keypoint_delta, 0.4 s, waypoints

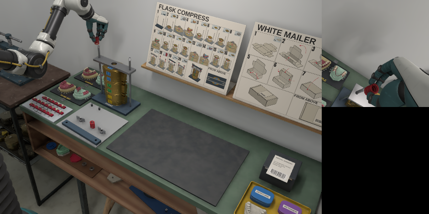R -261 612 1333, -1 100 -1, 56 1 83, 14, tips 15 32 124, 24 60 125, 6 60 125, -10 43 56, -22 42 51. Base. Camera 934, 3 59 80, 100 -5 0

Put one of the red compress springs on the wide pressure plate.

R506503507508501513492501491t500508498i499497499m500496498r499500500l501499501 B500500500
